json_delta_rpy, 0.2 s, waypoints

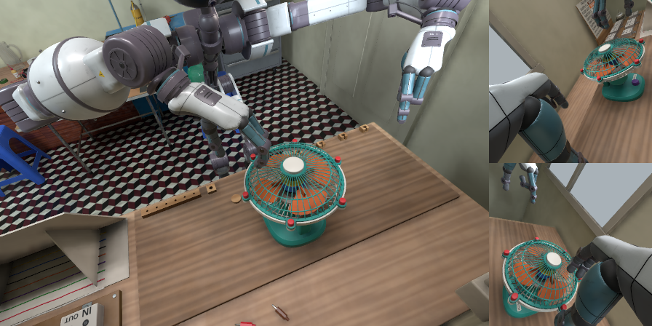R 784 -110 1094, 9 8 -99, 70 70 12, 78, tips 21 9 154, 33 107 155, 9 107 155. L 783 319 1060, 12 -12 -99, -70 70 -17, 68, tips 21 2 153, 22 -118 154, 8 -55 93. Base. Camera 1143 -180 1454, -67 14 -73, 34 93 -13

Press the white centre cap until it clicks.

{"right": {"position": {"x": -20.9, "y": -55.3, "z": -3.0}, "rotation": {"roll": 1.0, "pitch": -0.2, "yaw": 0.0}, "grip": 0.76, "thumb": {"thumb_x": 0.1, "thumb_y": -6.0, "thumb_z": 0.0}, "index": {"index_x": 0.0, "index_y": 6.5, "index_z": 0.0}, "middle": {"middle_x": 0.0, "middle_y": 6.4, "middle_z": -0.1}}, "left": {"position": {"x": -0.1, "y": 0.7, "z": 0.4}, "grip": 0.58, "thumb": {"thumb_x": 0.1, "thumb_y": 0.1, "thumb_z": 0.0}, "index": {"index_x": -0.1, "index_y": -0.2, "index_z": 0.0}, "middle": {"middle_x": 0.0, "middle_y": 0.0, "middle_z": 0.1}}}
